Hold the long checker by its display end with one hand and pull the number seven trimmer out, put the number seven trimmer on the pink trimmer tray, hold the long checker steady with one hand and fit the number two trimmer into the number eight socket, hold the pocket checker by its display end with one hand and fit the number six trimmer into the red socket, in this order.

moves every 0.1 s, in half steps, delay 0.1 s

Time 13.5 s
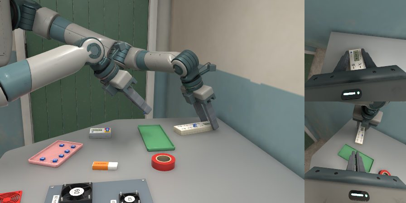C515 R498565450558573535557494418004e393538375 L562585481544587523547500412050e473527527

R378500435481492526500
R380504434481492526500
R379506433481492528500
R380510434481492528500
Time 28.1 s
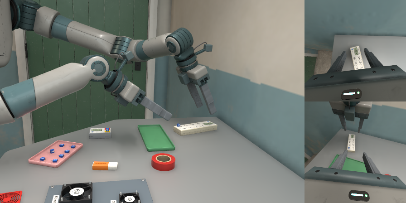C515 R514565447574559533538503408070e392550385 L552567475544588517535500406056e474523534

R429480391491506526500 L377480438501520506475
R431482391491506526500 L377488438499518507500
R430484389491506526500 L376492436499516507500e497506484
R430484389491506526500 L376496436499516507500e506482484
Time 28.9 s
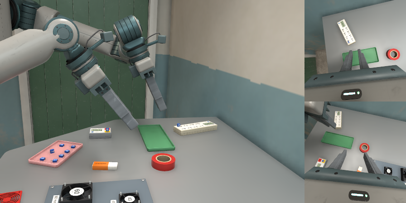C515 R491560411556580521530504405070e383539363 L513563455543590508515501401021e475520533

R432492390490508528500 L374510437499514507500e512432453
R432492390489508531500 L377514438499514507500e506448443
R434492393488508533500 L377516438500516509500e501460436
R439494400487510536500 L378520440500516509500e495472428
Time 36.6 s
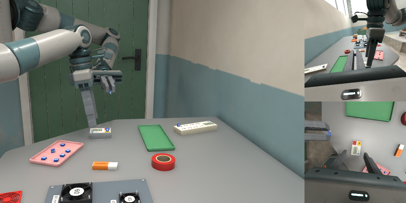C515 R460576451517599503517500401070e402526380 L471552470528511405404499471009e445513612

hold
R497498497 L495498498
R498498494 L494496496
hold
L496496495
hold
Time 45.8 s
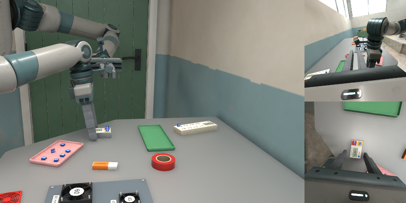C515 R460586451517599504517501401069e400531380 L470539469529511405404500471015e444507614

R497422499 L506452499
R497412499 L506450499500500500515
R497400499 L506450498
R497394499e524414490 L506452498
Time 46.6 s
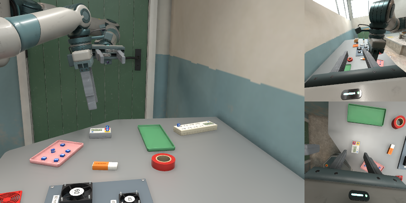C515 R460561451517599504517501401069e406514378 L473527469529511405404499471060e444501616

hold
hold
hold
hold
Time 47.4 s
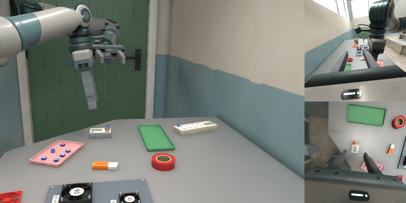C515 R460561451517599504517501401069e406514378 L473527469529511405404499471060e444501616

done
